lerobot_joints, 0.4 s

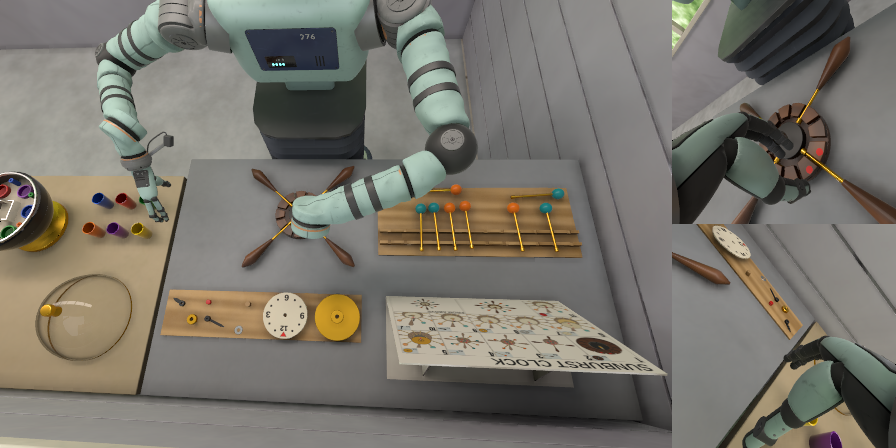R joints -10 61 12 135 72 -81 49, 380 -363 840, 0 0 -100, 99 11 0, 81, tips 13 -10 103, 18 89 104, 3 90 105. L joints 87 37 -83 92 134 -82 -61, 428 24 820, 17 6 -98, 84 51 18, 37, tips 13 -15 105, 20 -64 105, 5 -64 105. Torso joints 199. Base. Camera 731 146 1619, -35 -7 -93, -4 100 -6
{"right_j1.pos": -9.7, "right_j2.pos": 60.7, "right_j3.pos": 12.4, "right_j4.pos": 134.6, "right_j5.pos": 71.6, "right_j6.pos": -81.1, "right_j7.pos": 48.9, "right_grip.pos": 100, "right_thumb_x.pos": 12.6, "right_thumb_y.pos": -10.3, "right_thumb_z.pos": 103.3, "right_index_x.pos": 17.8, "right_index_y.pos": 89.0, "right_index_z.pos": 104.3, "right_middle_x.pos": 3.4, "right_middle_y.pos": 89.6, "right_middle_z.pos": 105.3, "left_j1.pos": 87.4, "left_j2.pos": 37.2, "left_j3.pos": -83.3, "left_j4.pos": 91.7, "left_j5.pos": 133.9, "left_j6.pos": -82.2, "left_j7.pos": -60.7, "left_grip.pos": 45, "left_thumb_x.pos": 12.9, "left_thumb_y.pos": -14.9, "left_thumb_z.pos": 104.7, "left_index_x.pos": 20.5, "left_index_y.pos": -64.0, "left_index_z.pos": 105.1, "left_middle_x.pos": 5.4, "left_middle_y.pos": -64.1, "left_middle_z.pos": 105.0, "t1.pos": 198.8, "forward.pos": 0.0, "left.pos": 0.0, "turn_left.pos": 0.0}

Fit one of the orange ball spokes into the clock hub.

{"right_j1.pos": -9.7, "right_j2.pos": 60.8, "right_j3.pos": 12.5, "right_j4.pos": 134.6, "right_j5.pos": 71.7, "right_j6.pos": -81.1, "right_j7.pos": 48.9, "right_grip.pos": 100, "right_thumb_x.pos": 12.6, "right_thumb_y.pos": -10.3, "right_thumb_z.pos": 103.3, "right_index_x.pos": 17.8, "right_index_y.pos": 89.0, "right_index_z.pos": 104.3, "right_middle_x.pos": 3.4, "right_middle_y.pos": 89.6, "right_middle_z.pos": 105.3, "left_j1.pos": 82.7, "left_j2.pos": 54.1, "left_j3.pos": -83.8, "left_j4.pos": 105.0, "left_j5.pos": 138.8, "left_j6.pos": -89.5, "left_j7.pos": -72.7, "left_grip.pos": 46, "left_thumb_x.pos": 13.1, "left_thumb_y.pos": -14.6, "left_thumb_z.pos": 104.7, "left_index_x.pos": 20.4, "left_index_y.pos": -64.1, "left_index_z.pos": 105.1, "left_middle_x.pos": 5.4, "left_middle_y.pos": -64.2, "left_middle_z.pos": 105.0, "t1.pos": 198.5, "forward.pos": 0.0, "left.pos": -0.1, "turn_left.pos": 0.0}
